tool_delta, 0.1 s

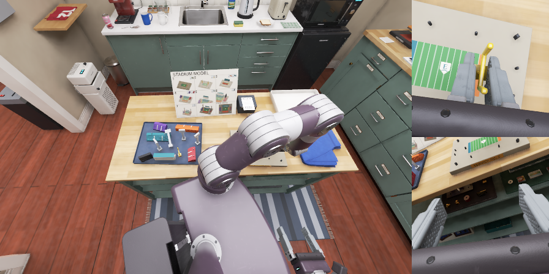R 329 668 -12, -7 40 92, 98 19 -1, 94. L 378 743 429, -2 78 62, 100 1 1, 17. Base. Head 67 60. Camera 858, 0 86 51, 100 0 0

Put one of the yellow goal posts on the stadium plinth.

R500500500 L477519523496499503483 B500500500 E499500
